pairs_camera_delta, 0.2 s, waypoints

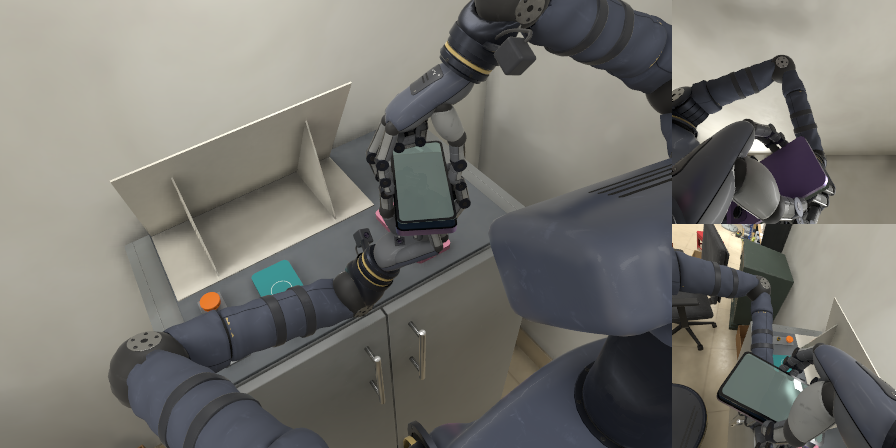R 105 -57 629, 16 79 59, -99 10 14, 63, tips 15 8 124, 24 87 125, 6 85 125, -10 41 63, -21 39 57. L 109 -60 670, -11 -77 -62, -99 7 9, 65, tips 16 -7 124, 24 -87 126, 6 -87 125, -10 -43 56, -22 -42 51. Base. Camera 739, -12 -68 -72

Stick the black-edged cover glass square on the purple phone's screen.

R: position x=-2 y=-14 z=-11 rotation rx=+0.1 ry=+0.3 rz=+0.4 grip=-4 thumb thumb_x=+0 thumb_y=+2 thumb_z=+0 index index_x=+0 index_y=-2 index_z=+0 middle middle_x=+0 middle_y=-1 middle_z=+0 ring ring_x=+0 ring_y=+0 ring_z=+0 little little_x=+0 little_y=+0 little_z=+0 | L: position x=+0 y=+0 z=+0 rotation rx=-0.2 ry=-0.1 rz=+0.1 grip=-15 thumb thumb_x=+1 thumb_y=-34 thumb_z=-5 index index_x=-1 index_y=+17 index_z=-1 middle middle_x=+0 middle_y=+16 middle_z=-3 ring ring_x=+0 ring_y=+0 ring_z=+0 little little_x=+0 little_y=+0 little_z=+0 | base forward=+0 left=+0 turn_left=+0.0
